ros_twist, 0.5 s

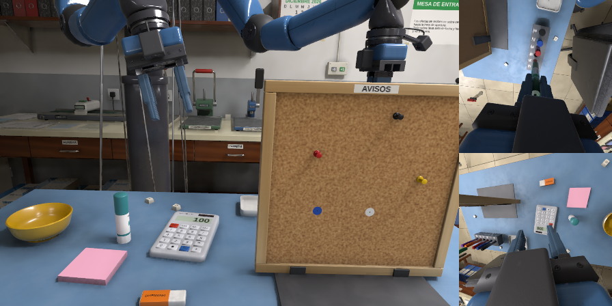R 588 152 255, 24 24 -94, 2 -97 -24, 46. L 501 572 254, 0 0 -100, -99 14 0, 17. Base. Camera 1082 193 309, -96 12 -26, 11 99 2

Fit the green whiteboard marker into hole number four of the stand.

right_twist: {linear: {x: 0.000, y: 0.000, z: 0.000}, angular: {x: 0.00, y: 0.00, z: 0.00}}
right_gripper: {position: 0.046}
left_twist: {linear: {x: -0.002, y: -0.003, z: -0.078}, angular: {x: 0.00, y: 0.00, z: -0.02}}
left_gripper: {position: 0.000}
cmd_vel: {linear: {x: 0.000, y: 0.000}, angular: {z: 0.000}}
